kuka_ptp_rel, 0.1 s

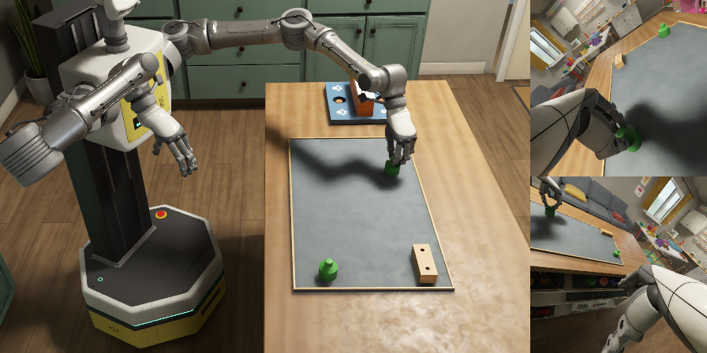R joints 94 82 -52 144 -90 99 -85, 378 -219 195, 0 0 -100, 98 -21 0, 104, tips 9 -10 133, 25 112 135, 7 113 135, -11 113 131. L joints 90 45 -89 59 116 -46 -20, 845 202 58, 0 0 -100, -71 71 -1, 13, tips 16 -34 134, 26 -64 135, 7 -63 135, -11 -44 71. Torso joints 557. Base. Camera 1110 -1109 1052, -36 68 -63, 89 45 -2

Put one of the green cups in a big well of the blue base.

L: PTP_REL {A1 0.23, A2 0.19, A3 0.03, A4 0.23, A5 -0.03, A6 -0.18, A7 0.20}
L: GRIP(0.0)
L: SET_thumb({thumb_x 0.2, thumb_y 4.9, thumb_z 2.5})
L: SET_index({index_x -0.4, index_y -1.1, index_z 1.5})
L: SET_middle({middle_x 0.8, middle_y -1.8, middle_z 2.1})
